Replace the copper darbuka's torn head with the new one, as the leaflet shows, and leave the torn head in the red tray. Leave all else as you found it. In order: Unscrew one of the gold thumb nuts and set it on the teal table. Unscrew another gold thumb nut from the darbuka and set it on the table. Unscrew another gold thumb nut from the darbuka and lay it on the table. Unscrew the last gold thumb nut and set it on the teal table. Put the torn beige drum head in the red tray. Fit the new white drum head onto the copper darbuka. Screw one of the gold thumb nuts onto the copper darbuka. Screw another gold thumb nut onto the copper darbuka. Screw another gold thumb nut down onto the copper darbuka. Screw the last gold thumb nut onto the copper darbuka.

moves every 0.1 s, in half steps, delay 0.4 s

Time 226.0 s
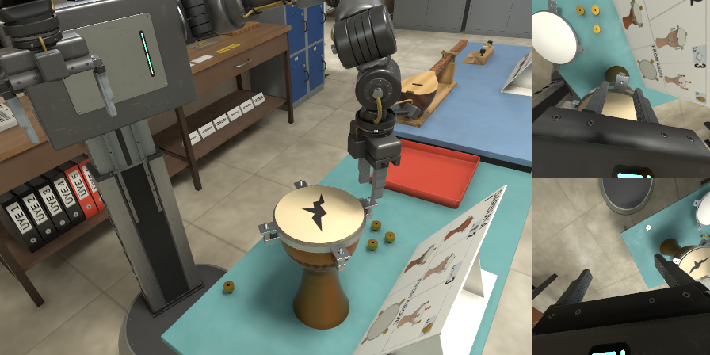C535 R418561384500600500580500561110e362483354 L540615400499600500525500403044e534525457

L498524497e497510490
L496534498e498514491
L497534500
L498534501
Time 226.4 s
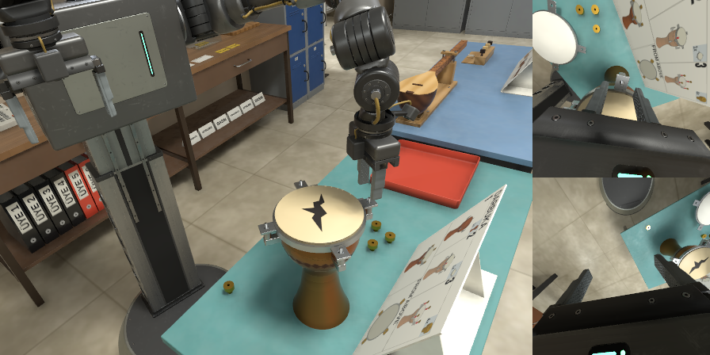C535 R417561384500600500580500561110e362483354 L540616400500600500525500403044e535526458

L500530500
L500520500
hold
hold
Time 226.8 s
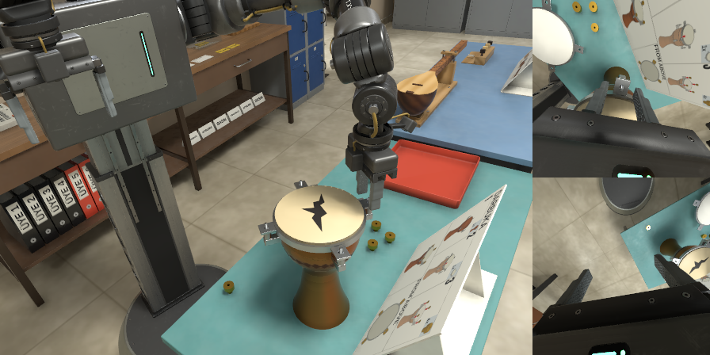C535 R418561384500600500580500561110e362483354 L540622399500600500525500403044e534528456

L500498500500500500460
L500498500500500500460
L501500502500500500460
L500500500500500500460
L500500500500498500473
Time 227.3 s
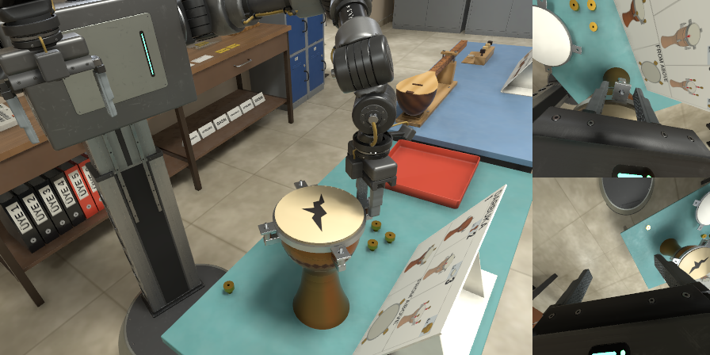C535 R418561384500600500580500561110e362483354 L540626399500600500525500403044e535531455

hold
L498500501500500500500
hold
hold
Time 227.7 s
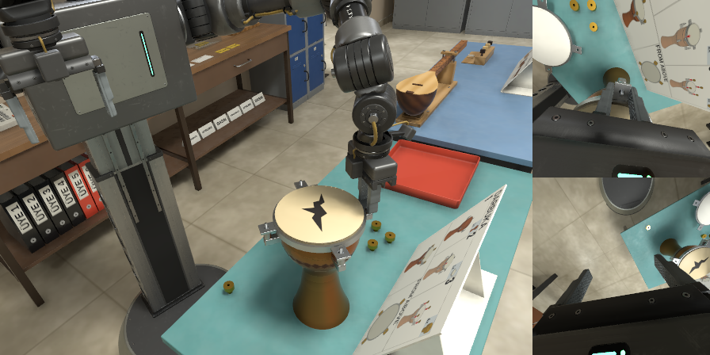C535 R418561384500600500580500561110e362483354 L540626399500600500525500403026e535531456

hold
L500492500
L500482500
L500476500
L500474500
L498468501
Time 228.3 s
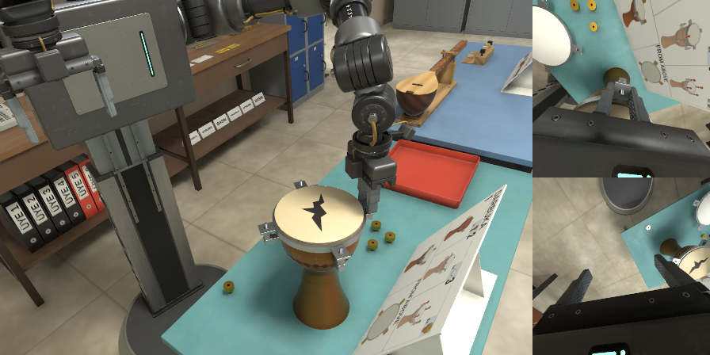C535 R418561384500600500580500561110e362483354 L540626399500600500525500403026e535531456

L497464500
L498460501
L500460500
L500472500
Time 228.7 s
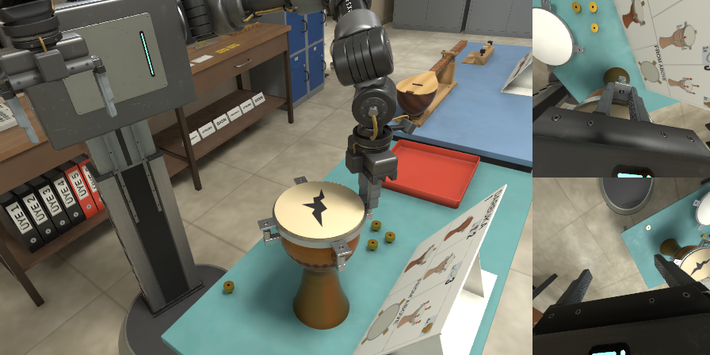C535 R418561384500600500580500561110e362483354 L540622399500600500525500403026e535529456

hold
hold
hold
B500500505
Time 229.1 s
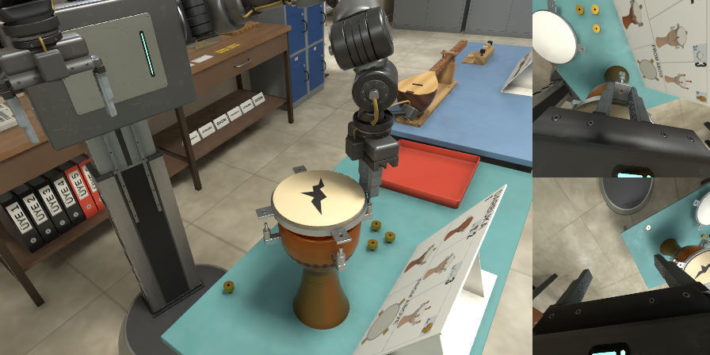C535 R418561384500600500580500561110e362483354 L540616400500600500525500403026e534524457

B500500520
L500498503 B500500538
B500500551
R506498505 L505500506 B500500552
